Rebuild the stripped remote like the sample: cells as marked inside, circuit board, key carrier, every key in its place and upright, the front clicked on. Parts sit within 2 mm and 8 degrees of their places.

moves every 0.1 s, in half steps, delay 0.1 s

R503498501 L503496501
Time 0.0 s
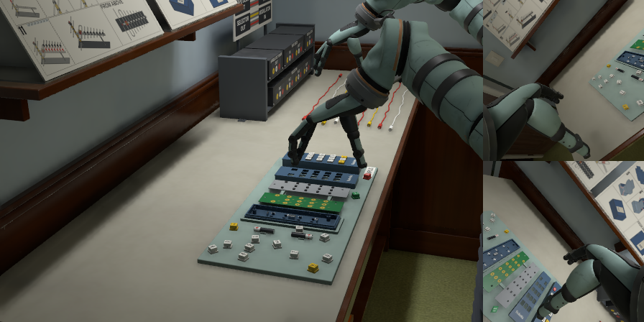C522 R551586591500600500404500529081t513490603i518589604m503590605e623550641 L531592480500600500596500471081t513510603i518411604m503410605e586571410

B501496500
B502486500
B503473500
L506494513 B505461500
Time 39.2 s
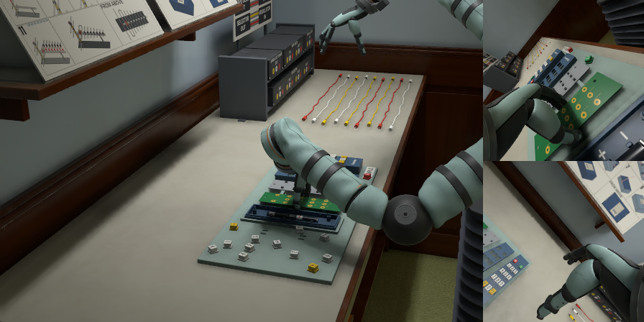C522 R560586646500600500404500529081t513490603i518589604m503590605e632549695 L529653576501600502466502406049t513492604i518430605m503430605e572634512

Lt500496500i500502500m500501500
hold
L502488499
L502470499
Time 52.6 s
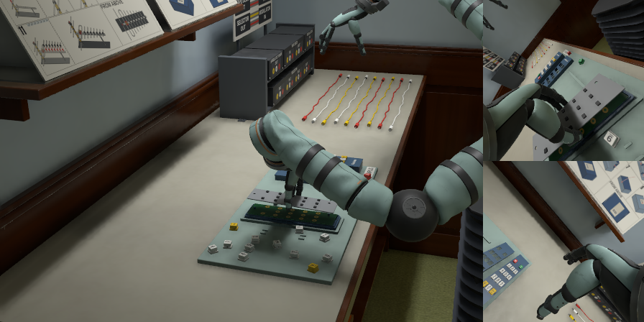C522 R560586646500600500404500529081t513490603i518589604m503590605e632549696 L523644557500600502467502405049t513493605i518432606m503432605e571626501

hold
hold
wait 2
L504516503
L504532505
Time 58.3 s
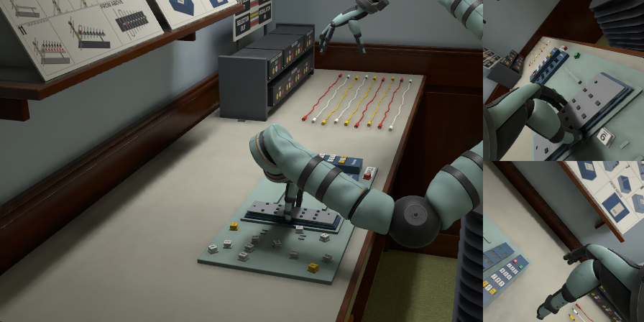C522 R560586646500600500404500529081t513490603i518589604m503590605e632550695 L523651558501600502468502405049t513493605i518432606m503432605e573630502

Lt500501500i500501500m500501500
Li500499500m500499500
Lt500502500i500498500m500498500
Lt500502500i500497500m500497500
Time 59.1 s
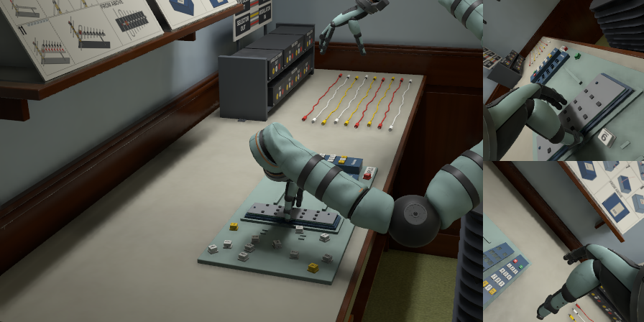C522 R560586646500600500404500529081t513490603i518589604m503590605e632550695 L523650558500600502468502405055t512495605i518428606m503428605e572629502

L502460499e487482504
L502472499
L503488501
hold
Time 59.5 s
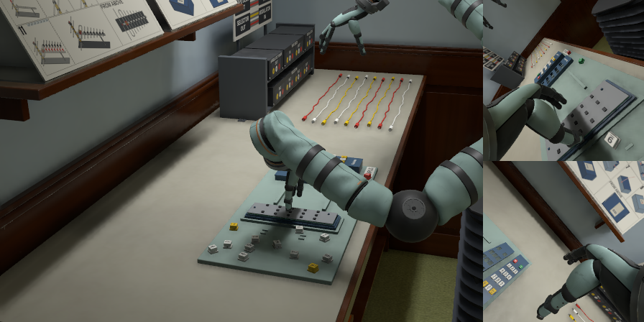C522 R560586646500600500404500529081t513490603i518589604m503590605e632550695 L523644558500600502468502405056t512495605i518427606m503427605e571627502

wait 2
Lt500502500i499498500m500504499
Lt500507500i497492500m501518492
Lt500512499i496488499m501531477
Lt500514498i496487498m502531466
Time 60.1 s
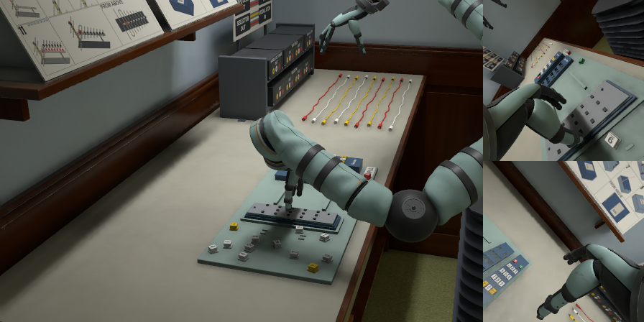C522 R560586646500600500404500529081t513490603i518589604m503590605e632550695 L523644558500600502468502405056t512497605i517424606m503432603e571627502

Li498492498m500519467
Li498496499
Lm501502491
Lm501500496
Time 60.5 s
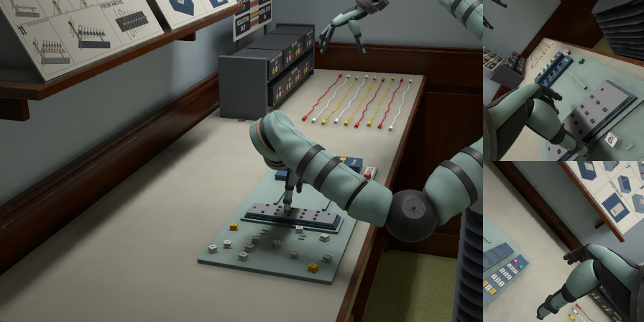C522 R560586646500600500404500529081t513490603i518589604m503590605e632550695 L523644558500600502468502405060t512510603i513411604m505463565e571627502

hold
L499496498t500492502i500503501m500500499
L491496491502494499500t500486502i500508502
L480496481504486498500t501484501i500511501
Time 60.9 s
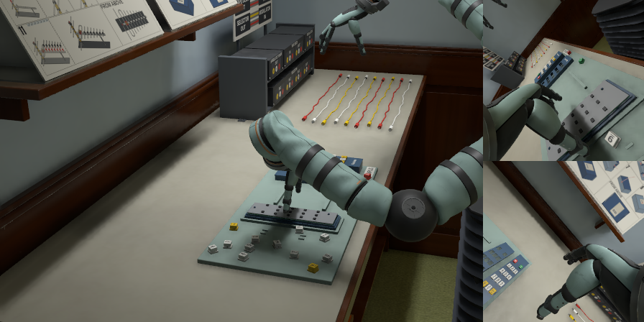C522 R560586646500600500404500529081t513490603i518589604m503590605e632550695 L522644557501600502470502405053t512504604i513414605m505463562e571626502

L465496468502476499500t500488500i500512500
L451494457500468500500t500490500i500511500
L440494449500462500500t500488500i500512500
L433494444501458502500t500485500i500513500
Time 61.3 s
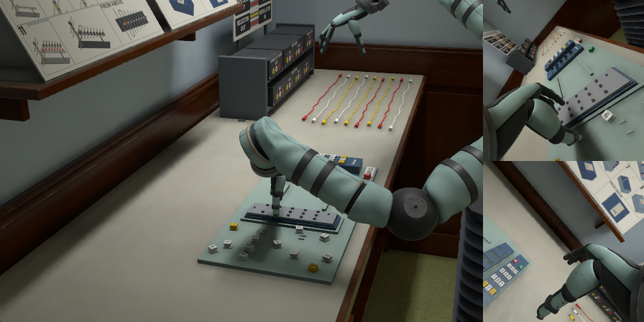C522 R560586646500600500404500529081t513490603i518589604m503590605e632550695 L513644550502600504488504401034t513491605i513427605m505463563e571625500

L428492439499454503500i500512500
L426492438499452503500t500498500i500506500
L427492440499452503500t500499499i500504499m500500499
L432494442498456501500i500502500m500499500
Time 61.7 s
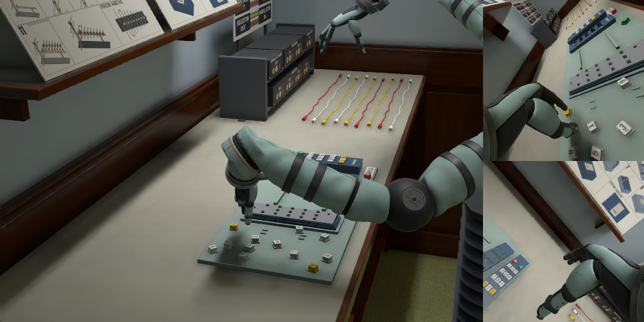C522 R560586646500600500404500529081t513490603i518589604m503590605e632550696 L497643537500600504522504403017t513480605i513439605m505463562e568620500

L440494449496460502500m500499500
L451496459497466504500t500498500i500503500m500500499
L468506471497478504500m500500498
L484516485499488503500t500498501m500501500
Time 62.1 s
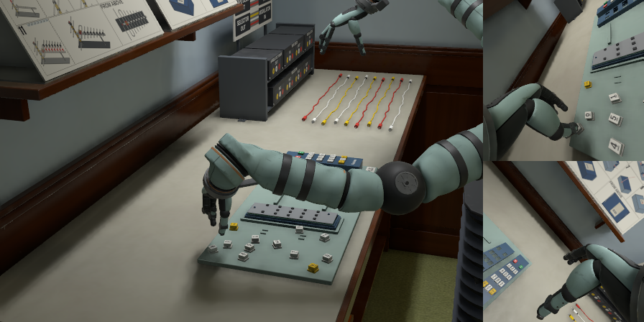C522 R560586646500600500404500529081t513490603i518589604m503590605e632550696 L484643526500600504548503412014t513479604i513442605m505463562e565613502

L496526495499494503500t500499500i500503500
L500530500i500501500
L503530501t500497500i500502500
L504526500t500497500i500502500m500500498
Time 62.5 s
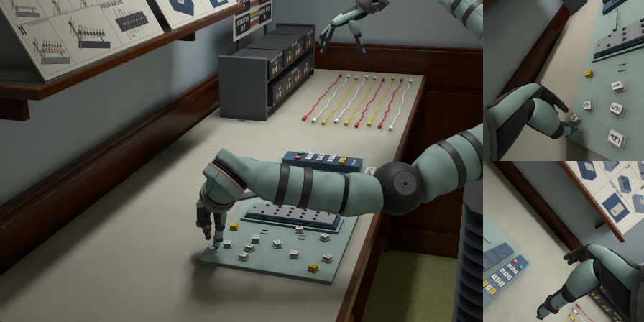C522 R560586646500600500404500529081t513490603i518589604m503590605e632550696 L482650525499600503551503414011t513478604i513444605m505464562e565614503

L504512503t500499500i500501500m500499500
L504500503t500501500i500499500
Lm500500502
hold
hold
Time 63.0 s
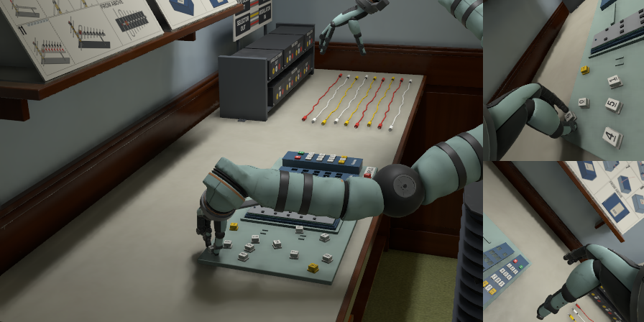C522 R560586646500600500404500529081t513490603i518589604m503590605e632550696 L482653525499600503551503414011t513477604i513444605m505464563e565615504

Li499500500
hold
L505494502
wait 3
L504496500t500496500i501504500
hold
